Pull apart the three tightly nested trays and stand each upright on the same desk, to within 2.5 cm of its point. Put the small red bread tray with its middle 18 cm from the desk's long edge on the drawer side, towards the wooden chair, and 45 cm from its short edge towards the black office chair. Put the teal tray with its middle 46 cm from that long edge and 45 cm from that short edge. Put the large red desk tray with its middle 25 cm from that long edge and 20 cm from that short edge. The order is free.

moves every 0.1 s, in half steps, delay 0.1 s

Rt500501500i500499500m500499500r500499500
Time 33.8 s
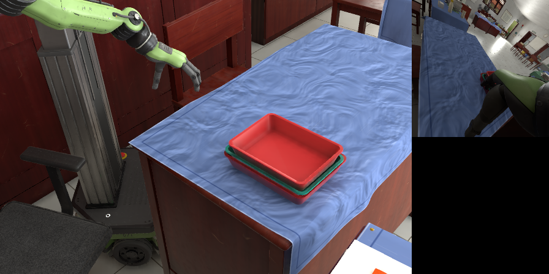C539 R469672526500600500600500499096t515488623i521606624m504606625r487607622e395584487

R509502496502500496500t500509501i500491501m500491500r500491500
R523506490502502492500t500511501i500487501m500488500r500488500
R535508484502508488500t500515501i500486501m500488500r500488500
R543510482502516483500t500513500i500488500m500488500r500488500
R555514477503520481500t500513500i500488500m500488500r500488500
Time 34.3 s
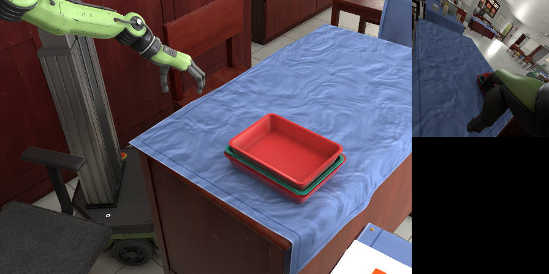C539 R475673523507600501600493495076t515501624i521591626m504594625r488594622e393588489

R571518472502520479500t500513500i500489500m500488500r500488500
R583522466501516476500t500513500i500488500m500488500r500488500
R588524465502512474500t500511500i500488500m500488500r500488500
R591522464502506474500t500509500i500488500m500488500r500488500
R591522464500504473500t500509500i500494500m500488500r500489500
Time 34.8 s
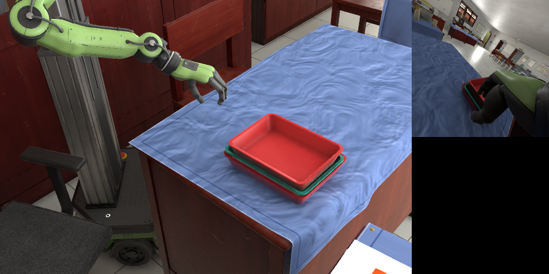C539 R496679515528596502594472480039t515520624i521573626m504575625r488575622e391610502

R580520467501504476500t500507500i500494500m500495500r500495500
R566516473501504480500t500503500m500496500r500496500
R551512479499502484500i500498500
R534508486498502490500t501507498i500495499m500496499
R520504492t500501500i500499500m500499500
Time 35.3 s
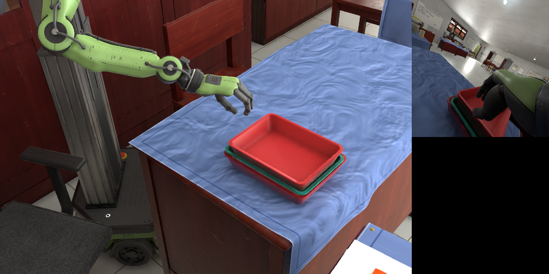C539 R514683507546589502587456478024t515527624i521566626m504566625r488566622e402624513

R508502497499500497500t500501500i500501500
Ri500502500
hold
hold
R507512495500504500500
R520530488499508502500
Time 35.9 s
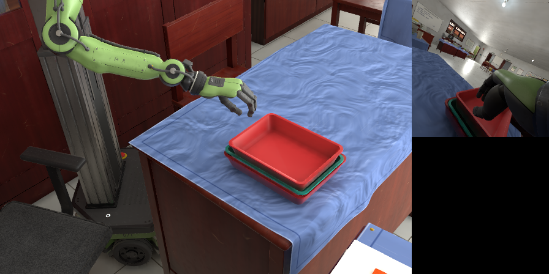C539 R516683507547588501586454477021t515529624i521565625m504565625r488566622e404626514

R523546487497508501500
R519554490497506501500m500499500r500499500
R511552492t500505500i500496500m500495500r500495500
R508542493498502499500r500495500
R505528494i500496500m500495500r500495500
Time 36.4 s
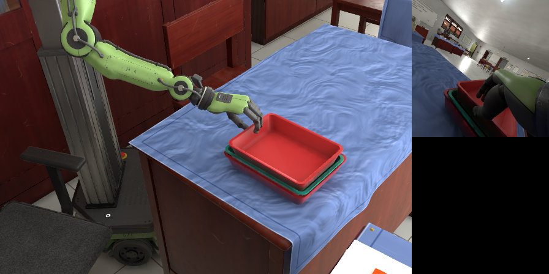C539 R520696504547588497585454474017t515530624i521563625m504563626r488563622e412632522

R502514496499502502500t500504500i500495500m500495500r500494500
R501506498t500504500m500495500r500495500
R500504500t500502500i500495500m500494500r500494500
R500504500t499498500i500495500m500494500r500494500
Ri500495500m500495500r500495500
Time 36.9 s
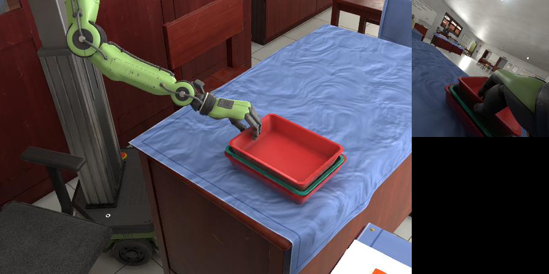C539 R521700503546589496585455473006t516535624i521557626m504555626r487555622e415634524

Rt500510497i500495498m500498498r500496500
Rt503528489i499488494m500495496
R500500500t505539480i499482490m501492494
R496498495499498497500t503531485i499482491m501494497
R489498490t503530483i500478489m501493496
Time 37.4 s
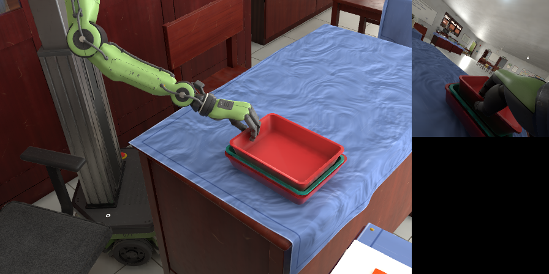C539 R521700503546589496585455473000t517541622i517556625m504550623r487550622e415634524

R478498477498496495500t501527486i502479490
R467498469497494492500t497528485i495477489
R457500462497492492500t498531482i497475487m500493496
R456500459497492492500t497527485i500478489
R457500457497492492500t498530483i500476488m500490495
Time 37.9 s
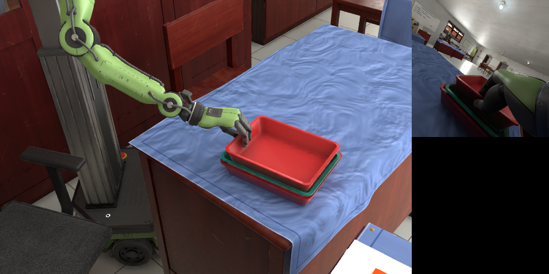C539 R513700495552586498583449478000t520543622i520556625m505551624r487550622e412631520

R458500455497492492500t498531482i499475487m500489493
R459500458497492492500m499488493
R462500460497494492500i499476488m498487492
R468500465499496493500
R475500474500498496500t497531482i498477488m497485491r501495497
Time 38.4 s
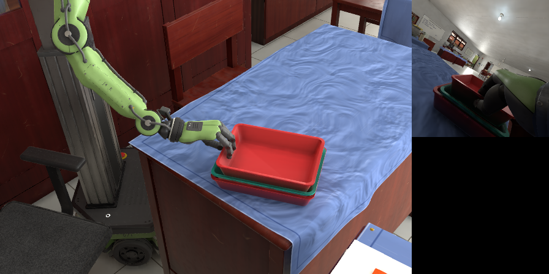C539 R502700484558582500581443486000t520542622i521555625m506553625r487551622e409627514

R486500484
Rr501492496
R501502498
hold
Rt498530483m500484490r502494497
hold
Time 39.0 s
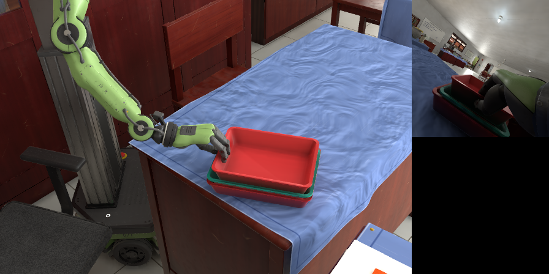C539 R499699481559581500580442486000t518542622i520555625m505553625r487551622e409626513

hold
R504502497499502497500t497530483m500484489r502492496
hold
hold
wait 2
R502496496t496530483m501484489
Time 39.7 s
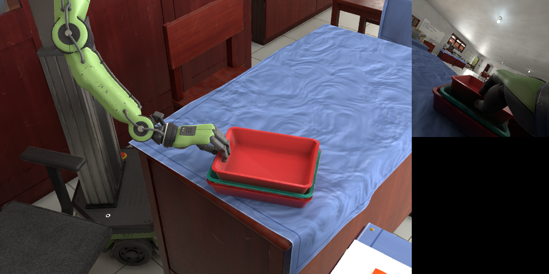C539 R500699481560580500580441486000t518542622i520555625m504552625r488551622e410626514

R502482496e504482500
R504464497e505464503
R503454499t495529484m501483489e504454502
R500452500e501454498
R501458498e505458503
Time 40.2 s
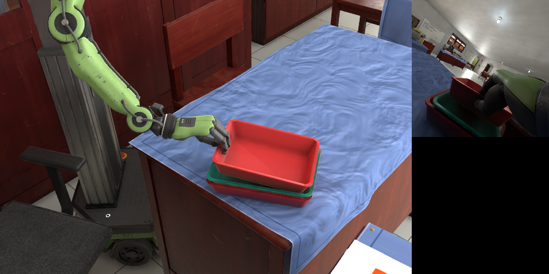C539 R500691481559581500580442486000t518542622i520555625m504552625r488551622e410619513

R501472498e509472505
R503490499e507494504
Rt494529484i499475487r500498499e506504501
hold
hold
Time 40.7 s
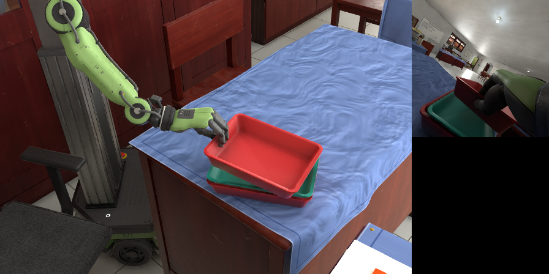C539 R500686481559581500580442486000t519542622i520556625m505550624r489546620e410613514

hold
R503498520498496495500
R506500544497492492500
R509500565496488491500
R510498580496488491500m501484489
